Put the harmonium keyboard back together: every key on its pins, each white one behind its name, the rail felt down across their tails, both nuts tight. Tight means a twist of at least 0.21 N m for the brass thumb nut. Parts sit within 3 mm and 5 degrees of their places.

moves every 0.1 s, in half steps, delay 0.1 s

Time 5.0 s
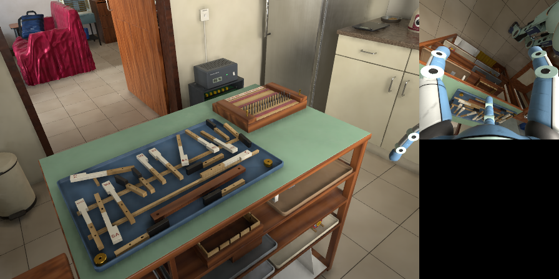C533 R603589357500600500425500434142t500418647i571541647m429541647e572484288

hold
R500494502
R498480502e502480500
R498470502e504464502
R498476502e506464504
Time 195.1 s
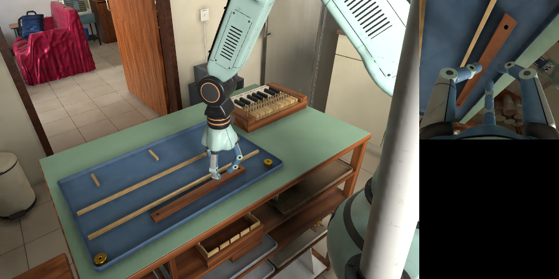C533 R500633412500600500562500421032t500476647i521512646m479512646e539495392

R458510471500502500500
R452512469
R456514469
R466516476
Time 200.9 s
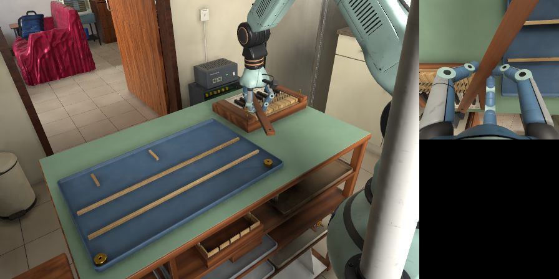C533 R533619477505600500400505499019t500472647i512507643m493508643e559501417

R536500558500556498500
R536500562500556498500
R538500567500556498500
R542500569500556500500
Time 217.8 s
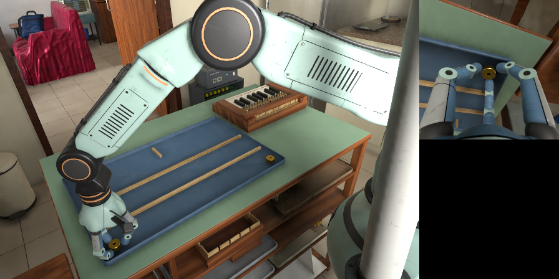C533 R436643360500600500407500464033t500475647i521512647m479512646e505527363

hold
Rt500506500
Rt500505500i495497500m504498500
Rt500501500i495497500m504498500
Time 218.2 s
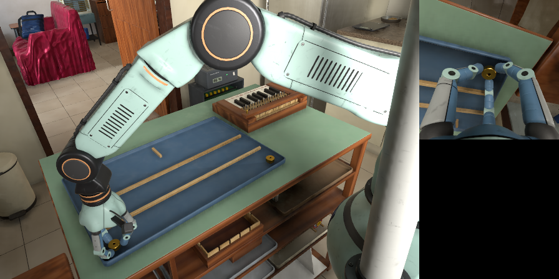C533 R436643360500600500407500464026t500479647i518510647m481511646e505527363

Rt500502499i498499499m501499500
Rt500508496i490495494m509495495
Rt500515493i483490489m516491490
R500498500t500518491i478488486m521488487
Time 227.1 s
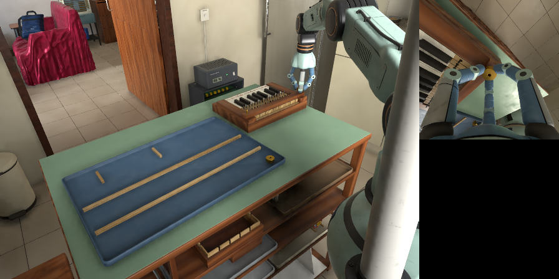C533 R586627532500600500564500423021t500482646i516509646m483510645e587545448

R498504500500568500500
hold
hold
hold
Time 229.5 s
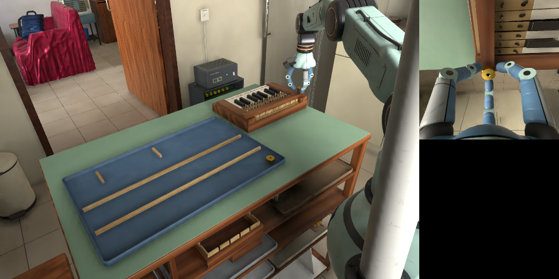C533 R586627532500600500486500599032t500476647i521512647m479512647e587545448

R500500500500392500500
R500500500500392500500
R500500500500392500500
R500500500500392500500
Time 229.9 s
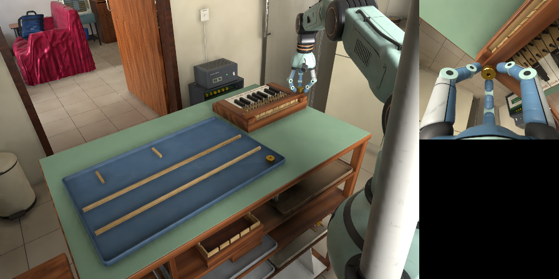C533 R586627532500600500419500558032t500476647i521512647m479512647e587545448

R500500500500392500500
R500500500500392500500
R500500500500390500500
R500500500500394500500
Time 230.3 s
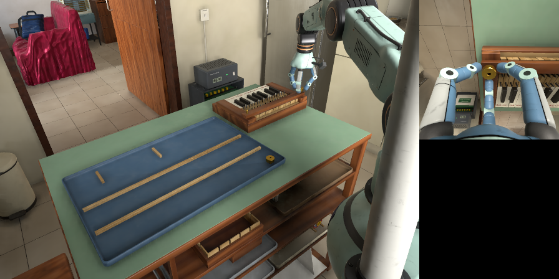C533 R586627532500600500402500481032t500476647i521512647m479512647e587544448

R500500500500394500500
R500500500500390500500
R500500500500390500500
R500500500500400500500
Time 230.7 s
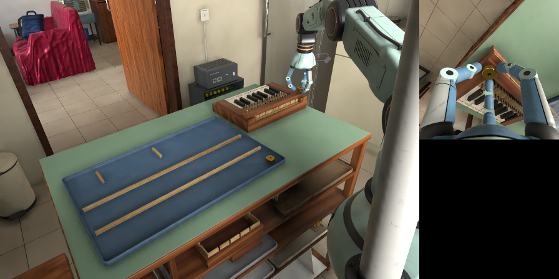C533 R586627532500600500438500422032t500476647i521512647m479512647e587545448

R500500500500436500500
hold
hold
R500500500500500500500
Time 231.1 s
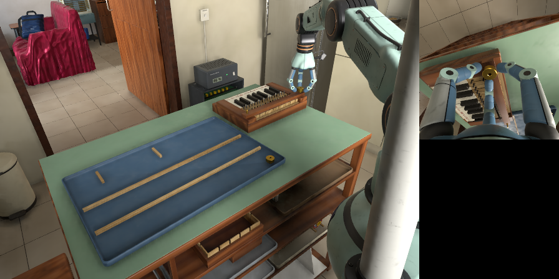C533 R586627532500600500481500402032t500476647i521512647m479512647e587545448

hold
Rt500506500i496497500m505498500
R500500500500502500500
R500500500500506500500t500506500i496497500m505497500
R500500500500516500500t500501500i500499500m505497500
R500500500500530500500t500505498i495497498m504497498
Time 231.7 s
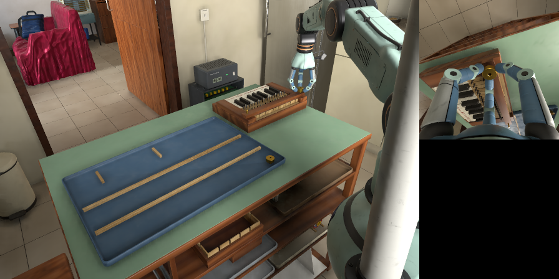C533 R586627532500600500478500402025t500480648i519511647m483510647e587545448

R500500500500554500500t500509496i489494495m510494495
R500502500500578500500t500511495i486494493m511493493
R500500500500596500500i487494494
R500500500500608500500t500511495i486494493m511492493
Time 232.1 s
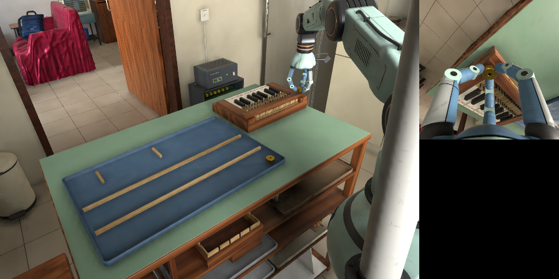C533 R586628532500600500437500422022t500481647i518509646m485510646e587545448

R498500500500612500500t500513494i484493492m513491492
R498500500500612500500t500514493i483492491m514490491
R498500500500614500500m514490492
R498498500500612500500
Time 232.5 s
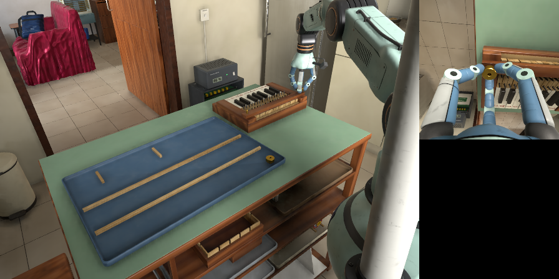C533 R586628532500600500400500495022t500482647i518509646m485510646e587545448

R498498500500610500500
R498498500500610500500
R498498500500612500500
R498498500500612500500
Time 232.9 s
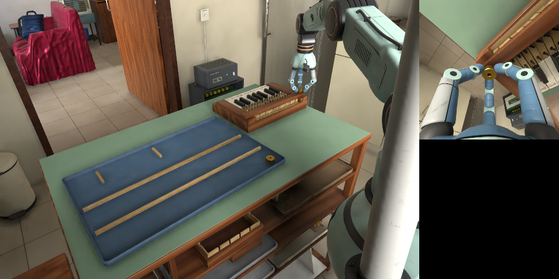C533 R586628532500600500429500571022t500481647i517509646m484509646e587544448

R498500502500610500500
R496500502500612500500
R496498502502610500500
R498498502502612500500
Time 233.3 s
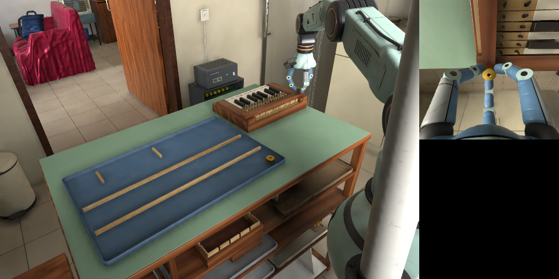C533 R586628532500600499505501600021t500481647i516509646m484509646e587545448

R498498502500612500500
R498498502500612500500
R498498502502610500500
R498498502502612500500
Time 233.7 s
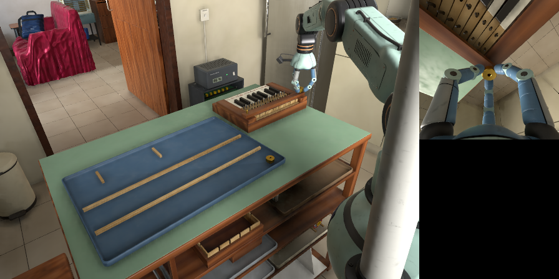C533 R586628532500600499577500564022t500482646i516510646m483509646e587545448

R498498502500612500500
R498498502500612500500
R500498502502612500500t500513494i485491493m516490491
R500498502502612500500
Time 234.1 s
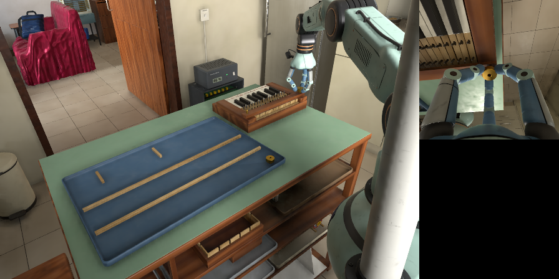C533 R586628532500600499599500486021t500482646i516510646m483509646e587545448

R500498502500612500500
R500500502500610500500
R500500502500612500500
R500498500500604500500
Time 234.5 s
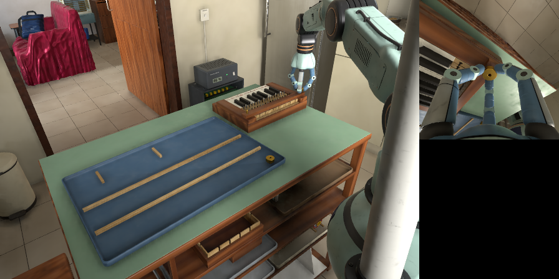C533 R586628532500600500556500417022t500482646i517510646m484510646e587545448

R500498500500566500500
hold
R500500500500504500500t500511496i486492493m513491493
Rt500509496i489494494m511492494
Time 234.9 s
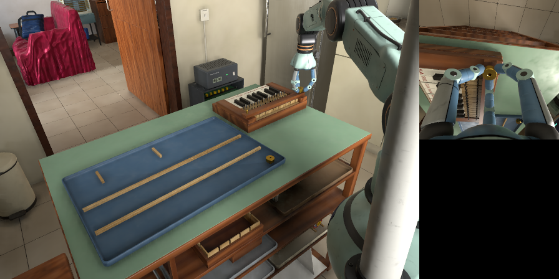C533 R586628532500600500519500402022t500482646i517510647m484510646e587545448

Rt500507497i491495496m508494496
R500500500500496500500t500503499i497498499m503498499
R500500500500490500500t500499500i501500500m499501500
R500500500500474500500t500497500i503502500m497502500
R500500500500452500500t500496500i504502500m497502500
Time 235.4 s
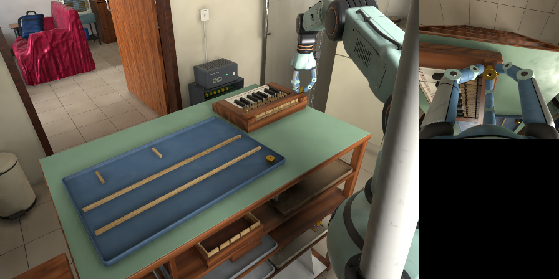C533 R586628532500600500523500403024t500481647i518511647m483510647e587545448

R500500500500426500500
R500500500500404500500i501501500m498501500
R500500500500394500500t500499500
R500500500500392500500t500499500
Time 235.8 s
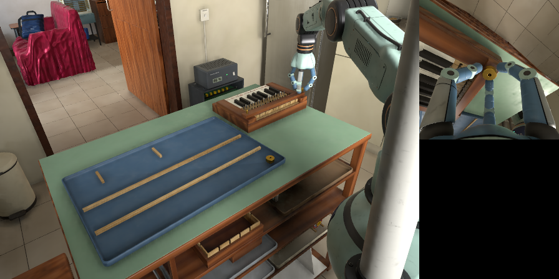C533 R586628532500600500568500427031t500477647i521512647m480512647e587545448

R500500500500392500500
R500500500500390500500
R500500500500394500500
R500500500500392500500
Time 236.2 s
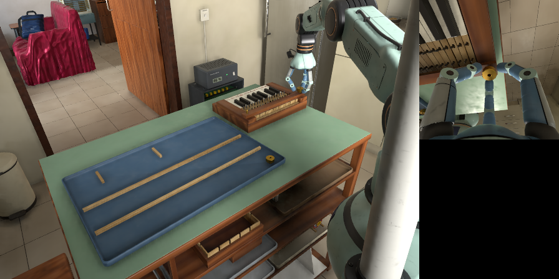C533 R586628532500600500600500499032t500476647i521513647m479512647e587545448

R500500500500390500500
R500500500500390500500
R500500500498394500500
R500500500498392500500
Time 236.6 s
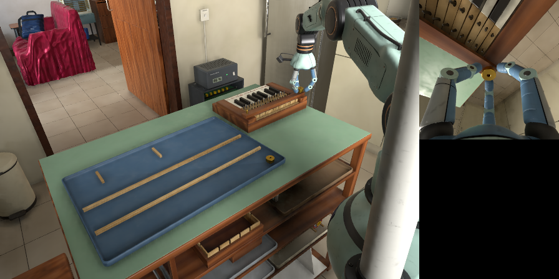C533 R585628532500600500569499572032t500476647i521513647m479512647e587544448

R500500500500392500500
R500500500500392502500
R500500500500390500500
R500500500500392500500
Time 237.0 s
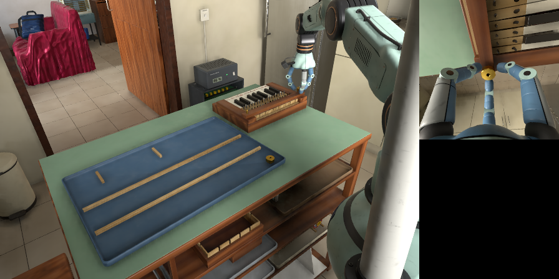C533 R585628532500600500496500600032t500476647i521513647m479512647e587544448

R500498500500394500500
R500500500500392500500
R500500500500392500500
R500500500500392500500
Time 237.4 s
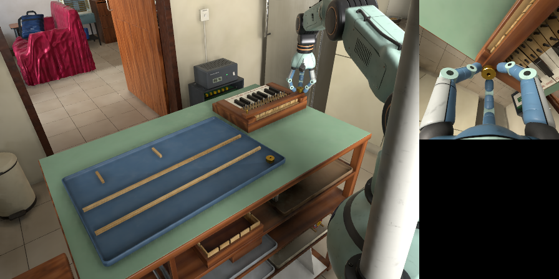C533 R586628533500600500425500566032t500476647i521513647m479512647e587544448

R500500500500392500500
R500500500500392500500
R500500500500392498500
R500500500500392498500
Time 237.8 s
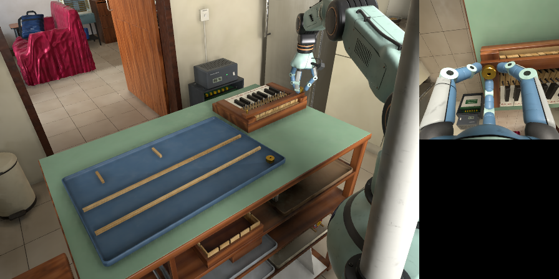C533 R586628532500600500400500491032t500476647i521513647m479512647e587544448

R498500500500392500500
R500500500500392500500
R500500500500392500500
R500500500500400500500
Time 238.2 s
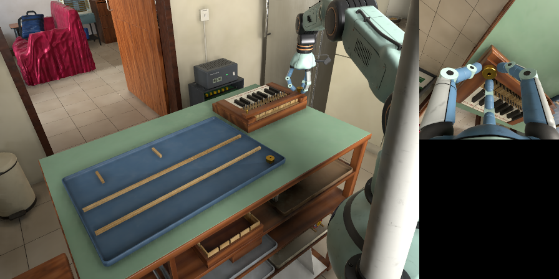C533 R585628532500600500438500422032t500476647i521513647m479512647e587544448

R500500500500436500500
R500500500500478500500
hold
R500500500500500500500
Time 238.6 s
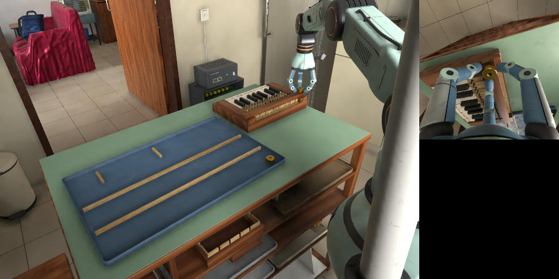C533 R585628532500600500481500402032t500476647i521513647m479512647e587545448

hold
Rt500506500i496497500m504497500
R500500500500502500500
R500500500500506500500t500506500i495497500m505497500
R500500500500516500500t500501500i499499500m505497500
R500500500500530500500t500503499i498498499m502499499
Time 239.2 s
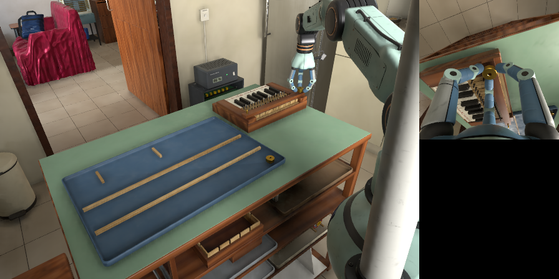C533 R586628532500600500480500402025t500480648i519511647m482510647e587545448

R500502500500556500500t500508497i491495496m507496496
R500502500500578500500t500513495i485492493m512492493
R500500500500596500500t500511495i486494493m511492494
R500500500500608500500t500512494i485493492m512491493
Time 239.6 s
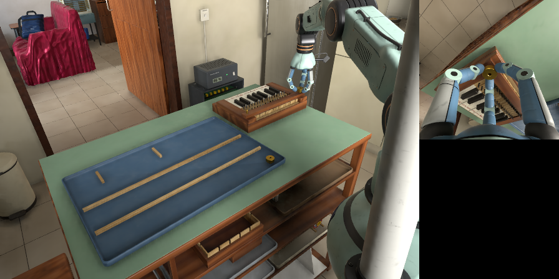C533 R586628533500600500444500417022t500482647i518510647m484510646e587545448

R498500500500610500500t500513494i484492492m513491493
R498500500500610500500t500514493i482491491m515490491
R498500500500612500500
R498498500500612500500i482492491
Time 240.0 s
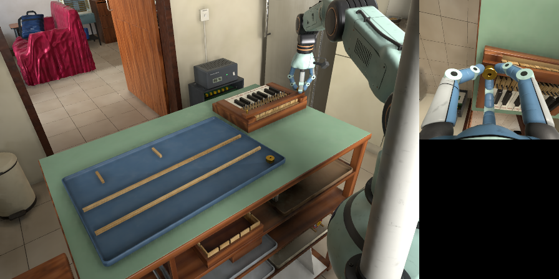C533 R586628532500600500401500484022t500482647i518509646m484509646e587545448

R498498500500612500500
R498500500500612500500
R498498500500612500500
R498498500500612500500
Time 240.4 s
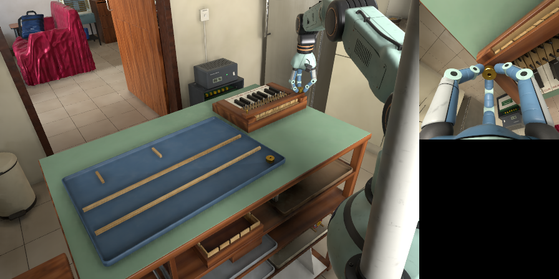C533 R586628532500600500422501563021t500482647i517510646m484509646e587545448

R498500502502610500500
R498500502502612500500
R498498502500610500500
R498498502500612500500
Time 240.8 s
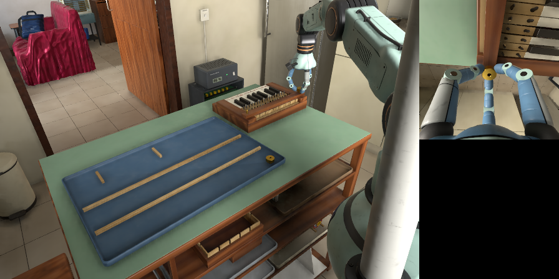C533 R586628532500600500494500600021t500482647i516510646m484509646e587545448

R498498502502612500500
R498498502502610500500i485491491
R498498502502612500500
R498500502500612500500
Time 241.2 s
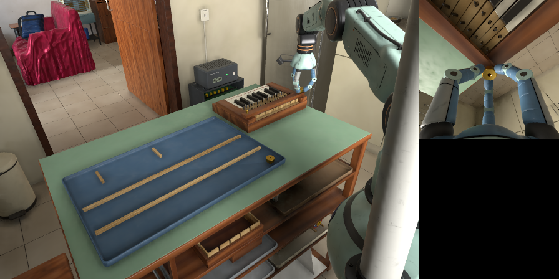C533 R586628532500600500570500572021t500482647i516510646m483509646e587545448

R498498502500612500500
R500498502500612500500
R500498502502612500500
R500498502502612500500
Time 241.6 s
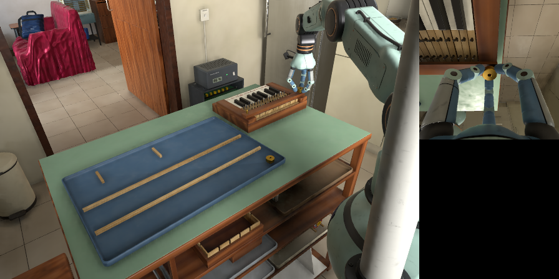C533 R586628532500600499600500496021t500482646i517510646m484509646e587545448

R500498502500612500500
R500500502500614500500
R500498502500610498500
R500498500500604498500
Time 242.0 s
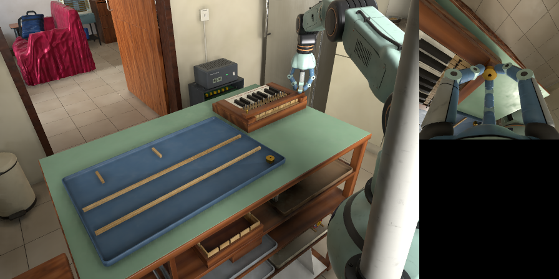C533 R585628532500600500564500423021t500482646i517510646m484510646e587545448

R500498500500566500500
R500498500
R500498500500504500500t500512495i486493493m513490493
Rt500510496i488494495m510492494
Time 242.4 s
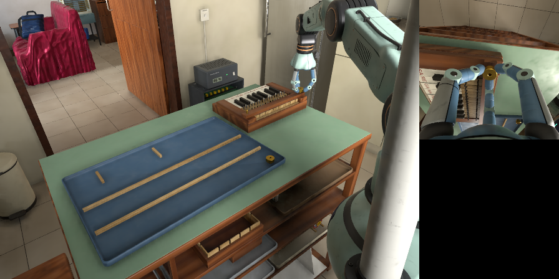C533 R586628532500600500519500402022t500482646i517510646m484510646e587545448

hold
hold
Rm511492494
R500500500500498500500t500505498i494497497m506496497
R500500500500494500500t500499500i500499500m501500500
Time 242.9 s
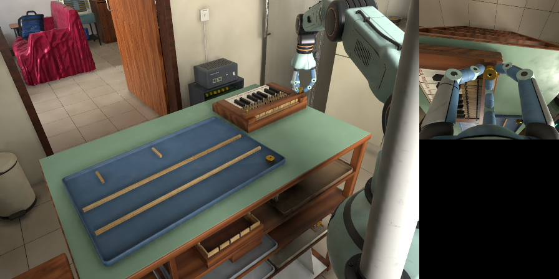C533 R585628532500600500519500402022t500482647i517511647m484509646e587545448

R500498500500482500500t500498500i502501500m498501500
R500500500500464500500t500496500i504502500m496502500
R500500500500440500500t500496500
R500500500500414500500
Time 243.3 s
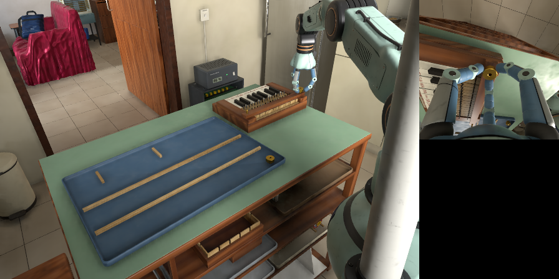C533 R585628532500600500539500408028t500479647i520512647m481511646e587545448

R500500500500398500500t500497500i501500500
R500500500500392500500
R500500500500390500500
R500500500500392500500
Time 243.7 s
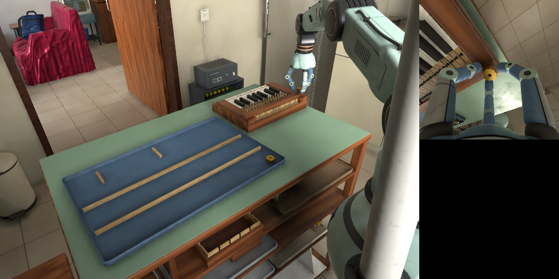C533 R585628533500600500591500460033t500475647i522513647m479512646e587545448

R500500500500392500500
R500500500500392500500
R500500500498392500500
R500500500498392500500
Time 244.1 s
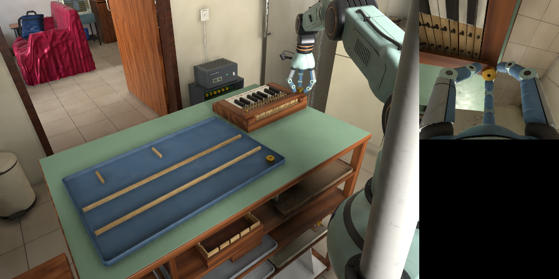C533 R585628533500600500592500538033t500475647i522513647m479512646e587544448

R500502500500392500500
R500500500500392502500
R500500500500390500500
R500500500500392500500
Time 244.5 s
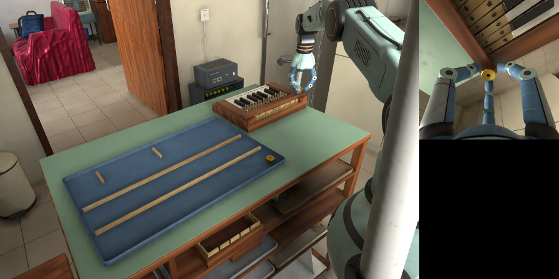C533 R585628532500600500536500593033t500475647i522513647m479512646e587545448

R500498500500392500500
R500500500500392500500
R500500500500390500500
R500500498498392500500
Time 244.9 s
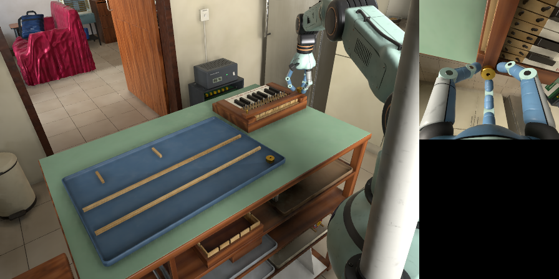C533 R585628533500600500457500590033t500475647i522513647m479512646e587544448

R500500500498392500500
R500500500500390500500
R500500500500390500500
R500500500500392500500
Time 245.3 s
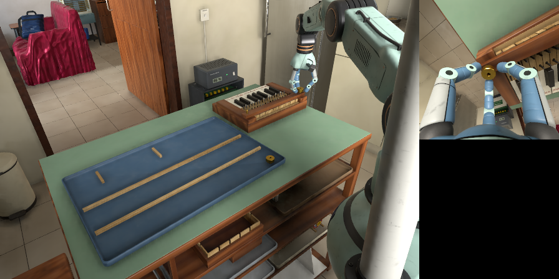C533 R586628532500600500405500531033t500475647i522513647m479512646e587545448

R500500500500392500500
R500500500500390500500
R500500500500392500500
R500500500500392500500
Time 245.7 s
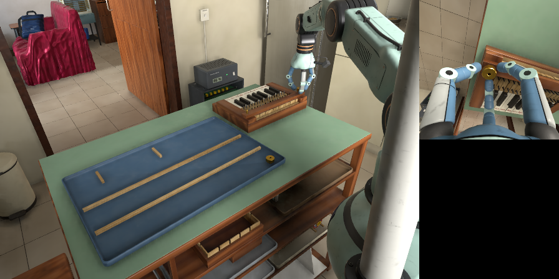C533 R586628532500600499412500452033t500475647i522513647m479512646e587545448

R500500500500394500500
R500500500500392500500
R500500500500414500500
R500500500500458500500
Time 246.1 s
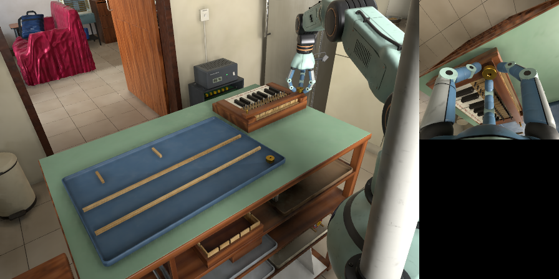C533 R586628532500600500472500404033t500475647i522513647m479512646e587545448

hold
hold
R500500500500504500500t500506500i495497500m504498500
R500500500500508500500
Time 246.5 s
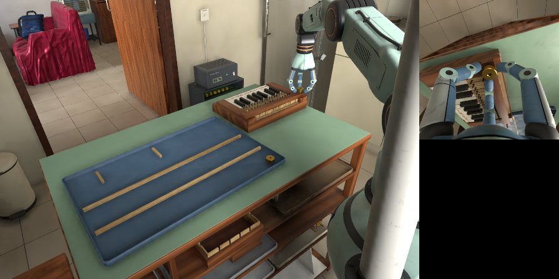C533 R585628532500600500481500402033t500475647i522513647m479512646e587545448

R500500500500516500500t500506500i495497500m504498500
R500500500500530500500i499499499m504498500
R500500500500554500500t500501499m504498500
R500500500500578500500t500506497i492496496m505496497
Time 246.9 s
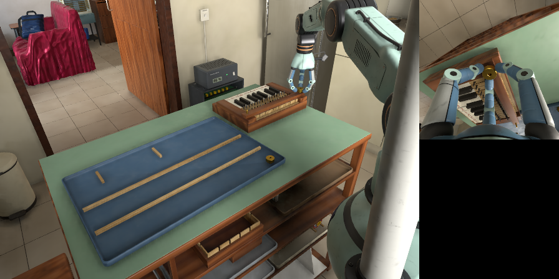C533 R586628532500600500464500407025t500480648i519510647m483510647e587545448

R500500500502596500500t500511495i486493494m510493494
R500500500502606500500t500515493i481491491m515490491
R500498500500610500500i482491491
R498500500500612500500
